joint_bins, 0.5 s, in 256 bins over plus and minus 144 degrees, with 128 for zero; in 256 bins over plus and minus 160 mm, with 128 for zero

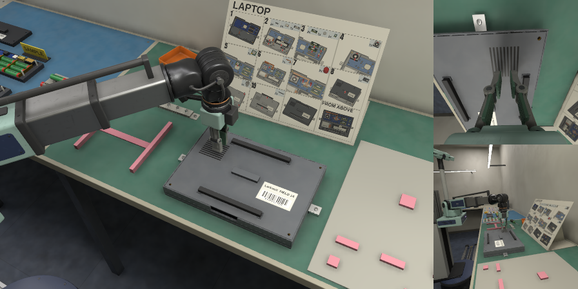R joints 45 94 118 118 0 -94 45, 539 -495 65, 0 0 -100, 100 -1 0, 16. Torso joints 577. Base. Camera -59 -847 820, 58 35 -74, 46 -88 -6

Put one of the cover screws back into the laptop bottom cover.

118 128 118 118 128 128 138 41 128 128 128 128
